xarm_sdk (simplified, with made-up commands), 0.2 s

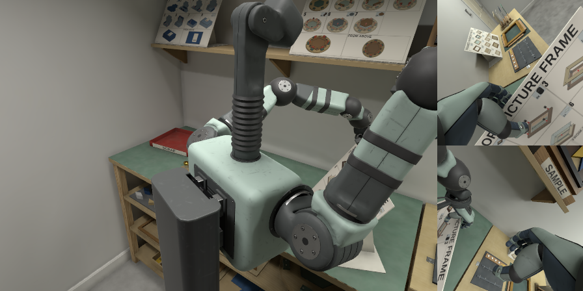R 536 -158 1324, 1 0 -100, 100 10 1, 42, tips 13 12 104, 18 66 105, 3 67 106, -10 67 102. L 599 3 1111, -15 15 -98, -69 70 21, 47, tips 12 -9 104, 18 -69 105, 4 -69 105, -10 -69 102. Base. Camera -279 -433 1617, 47 77 -43, 85 -52 -1
right.set_servo_cartesian([536.1, -158.4, 1324.0, 179.5, -0.1, 95.5])
right.set_gripper_position(440)
right.move_thumb(13.0, 12.3, 104.3)
right.move_index(17.6, 66.3, 105.2)
right.move_middle(3.4, 66.9, 105.5)
right.move_ring(-10.4, 67.2, 102.3)
left.set_servo_cartesian([599.0, 2.6, 1111.1, 167.8, 0.0, -135.4])
left.set_gripper_position(500)
left.move_thumb(12.5, -8.8, 104.3)
left.move_index(17.5, -68.8, 105.3)
left.move_middle(3.6, -68.7, 105.2)
left.move_ring(-10.5, -69.2, 102.3)
base.move(0.0, 0.0, 0.0)

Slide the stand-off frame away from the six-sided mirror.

right.set_servo_cartesian([536.0, -158.5, 1324.0, 179.6, 0.0, 95.5])
right.set_gripper_position(444)
right.move_thumb(13.1, 11.9, 104.4)
right.move_index(17.6, 66.5, 105.3)
right.move_middle(3.4, 66.1, 104.8)
right.move_ring(-10.4, 67.4, 102.2)
left.set_servo_cartesian([598.9, 2.5, 1111.2, 167.8, 0.0, -135.4])
left.set_gripper_position(529)
left.move_thumb(12.6, -7.5, 104.2)
left.move_index(17.3, -70.2, 105.4)
left.move_middle(3.6, -71.0, 105.2)
left.move_ring(-10.5, -71.2, 102.3)
